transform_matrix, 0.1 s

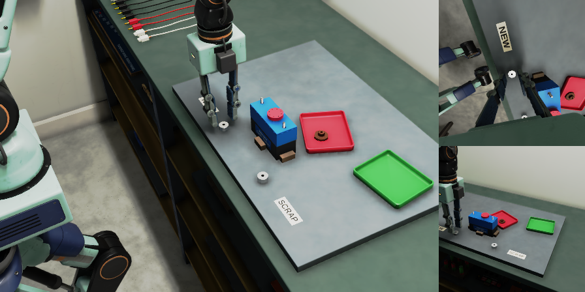R 451 -12 62, 0 0 -100, 100 -5 0, 32. Base. Camera 78 -808 761, 31 68 -67, 88 -47 -7
matrix: 0.052 0.999 -0.002 0.451 0.999 -0.052 -0.002 -0.012 -0.002 -0.001 -1.000 0.062; gripper: 0.032
base: 0.000 0.000 0.000

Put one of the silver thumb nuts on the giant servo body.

matrix: 0.052 0.999 0.001 0.452 0.999 -0.052 -0.001 -0.013 -0.001 0.001 -1.000 0.060
